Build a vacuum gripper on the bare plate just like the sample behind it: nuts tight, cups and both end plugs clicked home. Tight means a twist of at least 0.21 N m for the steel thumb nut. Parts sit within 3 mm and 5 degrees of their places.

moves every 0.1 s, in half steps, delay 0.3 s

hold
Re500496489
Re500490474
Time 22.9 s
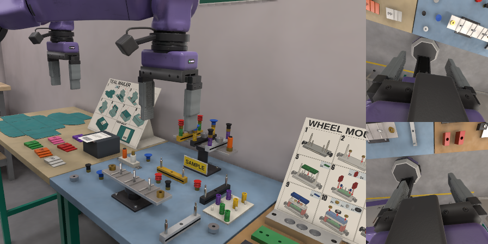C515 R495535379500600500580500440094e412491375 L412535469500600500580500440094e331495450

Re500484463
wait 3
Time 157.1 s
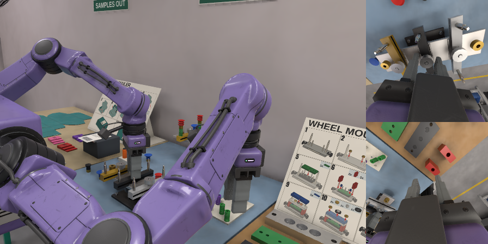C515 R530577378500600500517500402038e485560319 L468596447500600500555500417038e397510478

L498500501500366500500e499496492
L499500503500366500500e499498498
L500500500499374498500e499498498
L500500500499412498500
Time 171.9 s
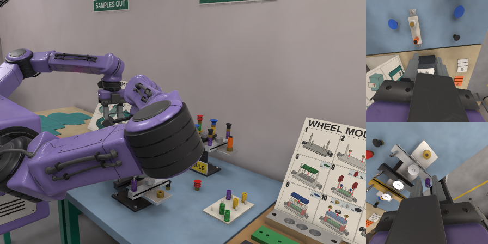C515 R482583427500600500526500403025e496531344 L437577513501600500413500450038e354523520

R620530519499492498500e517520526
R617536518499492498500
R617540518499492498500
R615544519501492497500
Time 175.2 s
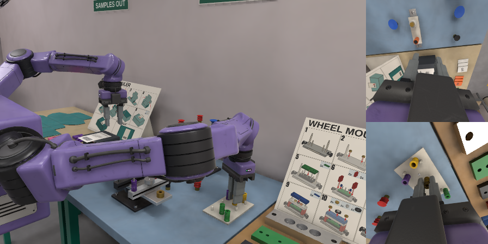C515 R542606437500600500540500408014e504542362 L438577513500600500413500450038e354523520

R386452500
R382458500e489480478
R382460500e489478483
R382462500e489476489
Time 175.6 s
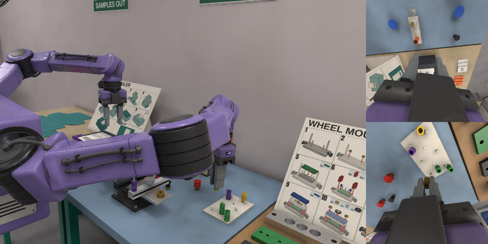C515 R524595437501600501540500408014e501536355 L438577513500600500413500450038e354523520

R382464500e490472496
R379468499e490472502
R377470500e488468509
R377472500e488464513
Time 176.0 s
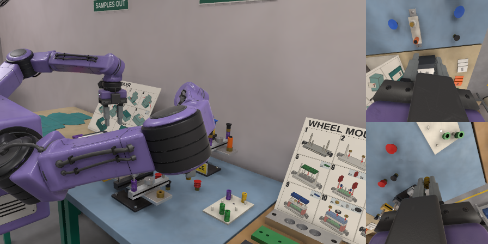C515 R504588437501600501540500408014e499532352 L438577513500600500413500450038e354523520

R377474500e487460520
R380480501e485458527
R382486500e485458532
R399496500
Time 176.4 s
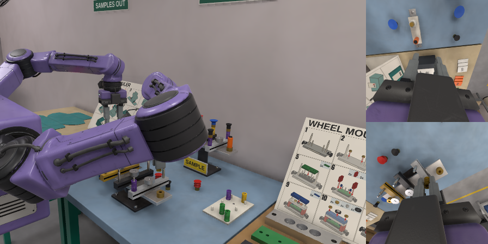C515 R482583437501600501540500408014e497526354 L438577513500600500413500450038e354523520

R426510499
R457516500
hold
hold
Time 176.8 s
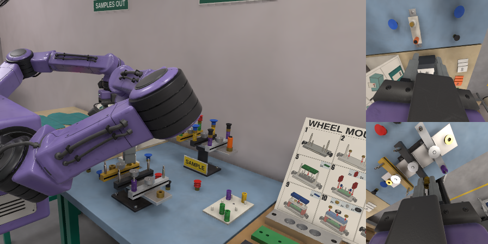C515 R462581437501600500540500408014e495519360 L437577513500600500413500450038e354523520

hold
R498500501
hold
hold
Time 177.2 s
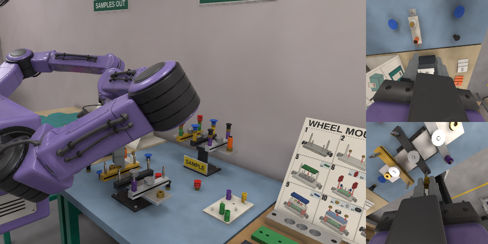C515 R459582436500600500540500408014e495519361 L438577513500600500413500450038e354523520

R500500504
R500504504
R500510504
R499520503
